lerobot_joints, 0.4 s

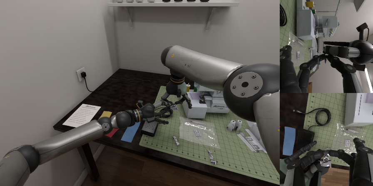R joints 114 -19 -140 38 -64 50 -137, 702 27 176, 15 -3 -99, 32 -94 7, 11, tips 0 -16 130, 23 79 145, 0 13 132, -23 77 145. L joints 38 46 -52 104 -5 5 -129, 666 51 179, 62 -78 4, -10 -3 99, 2, tips 0 11 145, 23 -93 137, 0 -9 147, -23 -96 134. Torso joints 599. Camera 140 29 594, 80 26 -55, 31 -95 0
{"right_j1.pos": 114.1, "right_j2.pos": -18.5, "right_j3.pos": -140.0, "right_j4.pos": 38.2, "right_j5.pos": -63.9, "right_j6.pos": 50.1, "right_j7.pos": -137.2, "right_grip.pos": 9, "right_thumb_x.pos": 0.0, "right_thumb_y.pos": -16.0, "right_thumb_z.pos": 130.0, "right_index_x.pos": 23.0, "right_index_y.pos": 78.8, "right_index_z.pos": 145.1, "right_middle_x.pos": 0.0, "right_middle_y.pos": 12.9, "right_middle_z.pos": 131.5, "right_ring_x.pos": -23.0, "right_ring_y.pos": 77.5, "right_ring_z.pos": 145.1, "left_j1.pos": 38.4, "left_j2.pos": 46.0, "left_j3.pos": -52.0, "left_j4.pos": 103.6, "left_j5.pos": -5.1, "left_j6.pos": 4.6, "left_j7.pos": -128.7, "left_grip.pos": 1, "left_thumb_x.pos": 0.0, "left_thumb_y.pos": 10.8, "left_thumb_z.pos": 145.2, "left_index_x.pos": 23.0, "left_index_y.pos": -93.0, "left_index_z.pos": 136.7, "left_middle_x.pos": 0.0, "left_middle_y.pos": -8.7, "left_middle_z.pos": 146.6, "left_ring_x.pos": -23.0, "left_ring_y.pos": -95.6, "left_ring_z.pos": 134.3, "t1.pos": 599.3}

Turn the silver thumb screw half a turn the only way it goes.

{"right_j1.pos": 114.1, "right_j2.pos": -18.5, "right_j3.pos": -140.0, "right_j4.pos": 38.2, "right_j5.pos": -63.9, "right_j6.pos": 50.2, "right_j7.pos": -137.1, "right_grip.pos": 0, "right_thumb_x.pos": 0.0, "right_thumb_y.pos": -3.6, "right_thumb_z.pos": 120.8, "right_index_x.pos": 23.0, "right_index_y.pos": 78.4, "right_index_z.pos": 145.2, "right_middle_x.pos": 0.0, "right_middle_y.pos": -5.8, "right_middle_z.pos": 119.6, "right_ring_x.pos": -23.0, "right_ring_y.pos": 78.2, "right_ring_z.pos": 145.2, "left_j1.pos": 38.4, "left_j2.pos": 45.9, "left_j3.pos": -52.0, "left_j4.pos": 103.6, "left_j5.pos": -5.2, "left_j6.pos": 4.6, "left_j7.pos": -128.8, "left_grip.pos": 3, "left_thumb_x.pos": 0.0, "left_thumb_y.pos": 11.8, "left_thumb_z.pos": 145.2, "left_index_x.pos": 23.0, "left_index_y.pos": -95.8, "left_index_z.pos": 134.5, "left_middle_x.pos": 0.0, "left_middle_y.pos": -9.6, "left_middle_z.pos": 146.5, "left_ring_x.pos": -23.0, "left_ring_y.pos": -97.2, "left_ring_z.pos": 133.2, "t1.pos": 599.3}
